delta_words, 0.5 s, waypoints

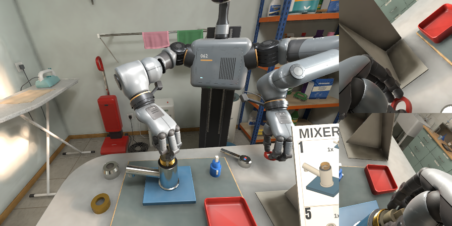R -18 297 347, 4 100 -5, 67 -6 -74, 18, tips 17 28 124, 25 62 125, 6 62 125, -13 40 66. L 312 366 401, 0 100 0, -4 0 100, 19, tips 17 -27 123, 25 -61 123, 6 -65 124, -13 -42 57. Base. Camera 453, -2 46 89, 100 4 0

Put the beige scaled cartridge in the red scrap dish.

R right 0 tipaway 0 close 18t506541479i498475489m500480489r500500495 L right 0 close 14t502488496i500505498m500508497r500500500 B500500500
